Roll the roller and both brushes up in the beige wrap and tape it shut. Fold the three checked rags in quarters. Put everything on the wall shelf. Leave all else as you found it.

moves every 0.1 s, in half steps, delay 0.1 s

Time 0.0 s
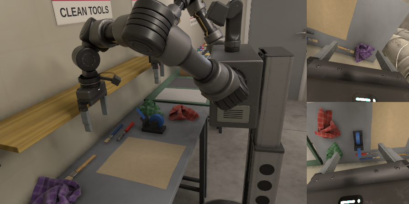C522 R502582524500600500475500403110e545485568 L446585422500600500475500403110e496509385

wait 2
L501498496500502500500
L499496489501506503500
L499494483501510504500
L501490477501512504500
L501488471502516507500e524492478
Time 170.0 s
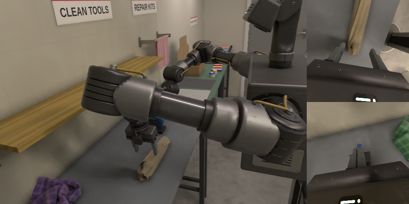C522 R474629535428563529537499593002e563558560 L483631440509597522593500463070e471539368

hold
hold
hold
hold
hold
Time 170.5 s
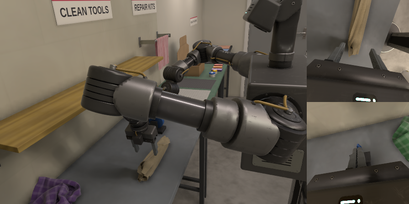C522 R474629535428563529537499593002e563558560 L483631440509597522593500463070e471539368

hold
hold
hold
R503498490499500497500 L497498495502500501495
R507494477496500494500 L495498488502500501484
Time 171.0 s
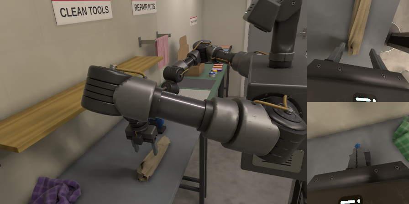C522 R474629535429564528537499593002e562557559 L483631440509597523593500463070e471539367

R511490459495500488500 L493496477503500499500
R515488448495500484500 L489496469503500497475
R516486444493502483500 L486496466505500497500
R519486443493502483500 L486496466504500499493
R519492443494500481500e462462460 L488494471
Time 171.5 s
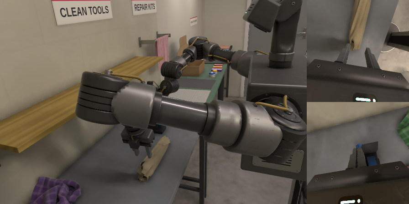C522 R479626522438574525537500593002e553550552 L480630432510596526593500463036e471539357

R517498442492500480500 L491496476503500499494
R515504440492502480500 L494496481
R512508439494502481500 L493498483503500499496
R512512439494500481500e461486453 L494498485
R511514440493500483500e467470451 L495498488502500501495
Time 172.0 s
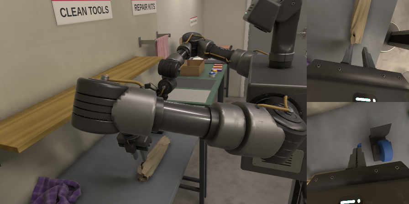C522 R483628505452586520537500593002e543544540 L478629427511595528593500463026e471540350

R513512441493500483500e469474452 L497498489
R513510441493500483500e471490459 L497498489
R514512439493500483500 L497500491503500499500
R513514441493500483500 L498500493503500499496
R514514439492498480500 L500502494502500501500
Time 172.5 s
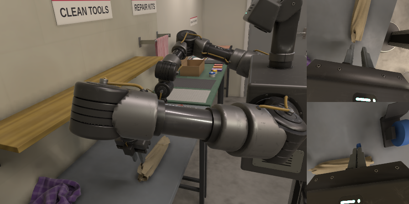C522 R486631489466593514537500593002e535541528 L477629424511595530593501463017e471541346

R512512439491500482500 L499502496501500503483
R514512439493500483500 L501502496502500501500
R513512441493500483500 L501502496502500501500
R511512440493500483500e478492451 L501504496504500501500
R511516440492500480500e479488447 L501506496506500502500
